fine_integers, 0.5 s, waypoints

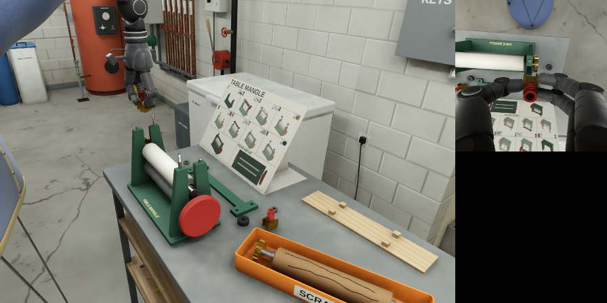R 505 189 271, 1 1 -100, -28 96 0, 21, tips 0 -24 158, 15 20 160, -15 20 160. Camera 447 -745 581, 29 84 -45, 95 -31 2
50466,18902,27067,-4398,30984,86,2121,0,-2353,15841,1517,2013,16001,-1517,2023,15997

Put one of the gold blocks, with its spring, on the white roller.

50281,18290,23067,-4254,31166,5,684,0,-1708,15585,1517,1446,15767,-1517,1471,15764
